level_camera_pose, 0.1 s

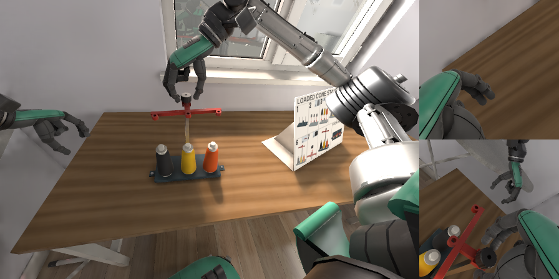R -45 183 354, 0 100 1, -96 0 -28, 35, tips 15 22 124, 24 72 125, 6 72 125, -10 40 65, -21 39 59. L -376 332 297, 22 98 -1, -3 0 -100, 58, tips 15 -10 125, 24 -83 126, 6 -83 126, -10 -40 66, -22 -40 59. Base. Head -28 34. Camera 475, 6 69 72, 100 -9 0
R489546339500600501404500472035t500500500i500500500m500500500r500500500l500500500 L406583324522598499497500400058t500500500i500500500m500500500r500500500l500500500 B500500500 E500500

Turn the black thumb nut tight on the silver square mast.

R488546338499600501430500429036 Lt500501500
